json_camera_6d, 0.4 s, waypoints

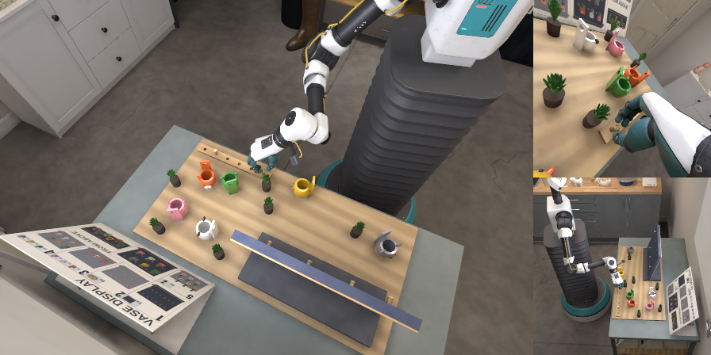R -9 -30 1008, 2 50 86, -100 6 -1, 15, tips 15 32 125, 23 62 125, 6 62 126, -10 40 66, -22 39 59. Base. Camera 914, -1 -50 -86
{"arm": {"position": [-0.009, -0.030, 1.008], "rotation": [0.056, 0.863, -0.502, -0.998, 0.057, -0.014], "gripper": 0.015, "thumb": [0.015, 0.032, 0.125], "index": [0.023, 0.062, 0.125], "middle": [0.006, 0.062, 0.126], "ring": [-0.010, 0.040, 0.066], "little": [-0.022, 0.039, 0.059]}, "base": [0.000, 0.000, 0.000]}

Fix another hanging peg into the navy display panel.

{"arm": {"position": [-0.008, -0.024, 1.019], "rotation": [0.056, 0.861, -0.505, -0.998, 0.053, -0.021], "gripper": 0.000, "thumb": [0.015, 0.042, 0.125], "index": [0.023, 0.054, 0.125], "middle": [0.006, 0.053, 0.125], "ring": [-0.010, 0.040, 0.066], "little": [-0.021, 0.039, 0.059]}, "base": [0.000, 0.000, 0.000]}
